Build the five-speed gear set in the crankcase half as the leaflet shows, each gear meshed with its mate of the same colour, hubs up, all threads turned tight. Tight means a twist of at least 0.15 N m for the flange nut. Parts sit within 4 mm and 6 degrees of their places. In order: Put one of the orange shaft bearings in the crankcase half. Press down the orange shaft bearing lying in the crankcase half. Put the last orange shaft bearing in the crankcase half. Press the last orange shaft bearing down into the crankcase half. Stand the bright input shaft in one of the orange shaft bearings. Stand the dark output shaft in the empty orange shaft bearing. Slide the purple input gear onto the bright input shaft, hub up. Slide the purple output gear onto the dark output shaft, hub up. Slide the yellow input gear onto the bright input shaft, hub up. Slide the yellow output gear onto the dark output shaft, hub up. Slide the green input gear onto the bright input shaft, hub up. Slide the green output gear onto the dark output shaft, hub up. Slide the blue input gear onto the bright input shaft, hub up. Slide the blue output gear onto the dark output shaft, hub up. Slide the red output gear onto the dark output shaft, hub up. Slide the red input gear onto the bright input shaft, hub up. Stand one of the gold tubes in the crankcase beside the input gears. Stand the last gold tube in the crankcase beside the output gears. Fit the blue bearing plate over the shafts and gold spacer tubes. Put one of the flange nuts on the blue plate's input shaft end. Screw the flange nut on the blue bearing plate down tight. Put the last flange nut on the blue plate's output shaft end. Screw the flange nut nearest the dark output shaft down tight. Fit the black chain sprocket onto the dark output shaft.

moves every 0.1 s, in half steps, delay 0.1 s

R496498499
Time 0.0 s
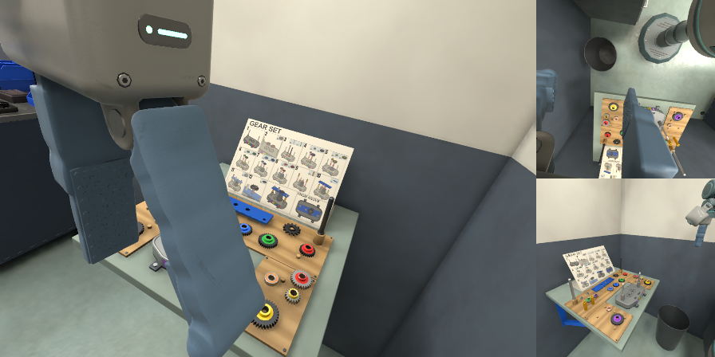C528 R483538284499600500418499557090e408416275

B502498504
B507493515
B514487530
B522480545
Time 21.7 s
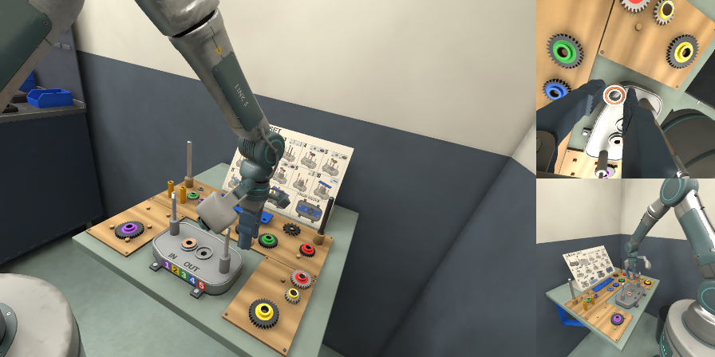C528 R503614370498599489468489406033e456480333

R390518483
R407516472
R429512469
R460506478
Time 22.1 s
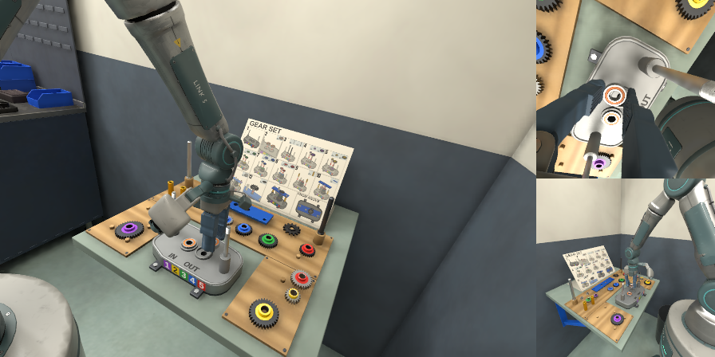C528 R482617367498599490468490406033e447476333

hold
hold
hold
hold
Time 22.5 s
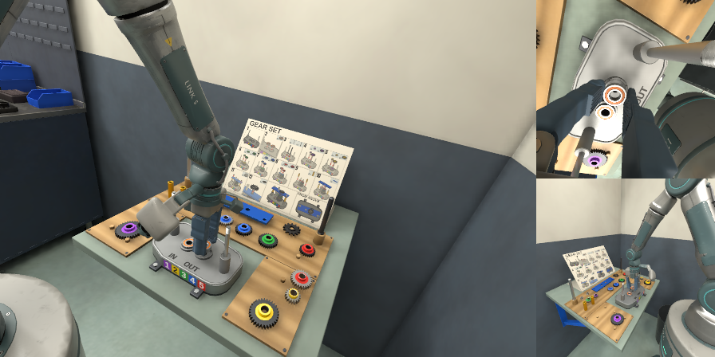C528 R479618365497599490468489406033e445475332

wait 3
R497506497
R496514499
R496518499
R498514499
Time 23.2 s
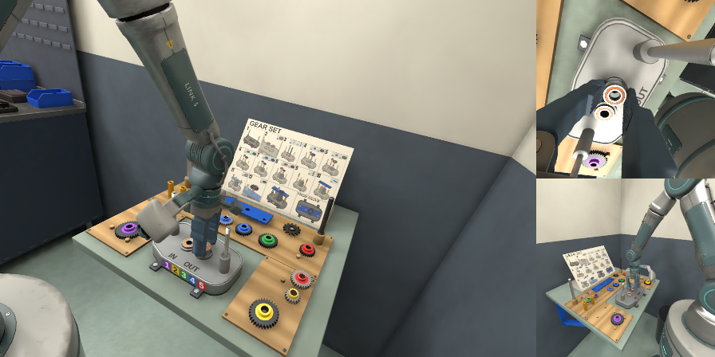C528 R479620365497599490468489406033e446476333

hold
R498500499
hold
hold
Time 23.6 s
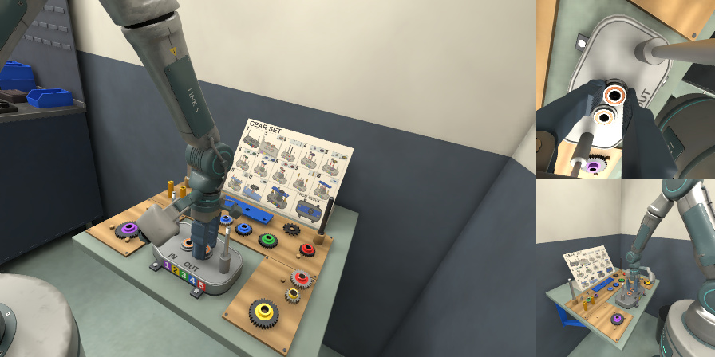C528 R479622365497599490468489406033e447477334

R498498499500500500511
hold
hold
hold
hold
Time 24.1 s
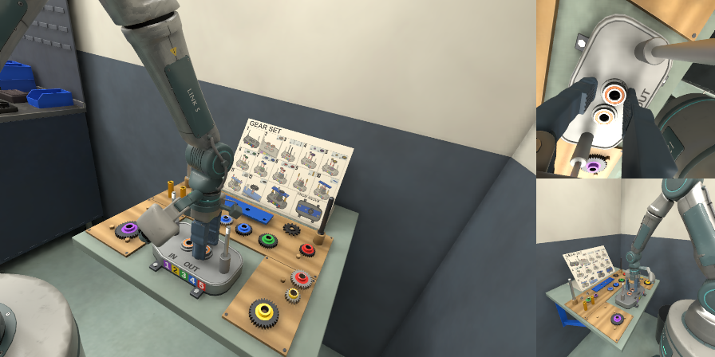C528 R479622365497599490468489406044e447477334

hold
R498490496
R497480495501500498500
R500476506507500498500
R504480520511500496500
R509490529514500496500
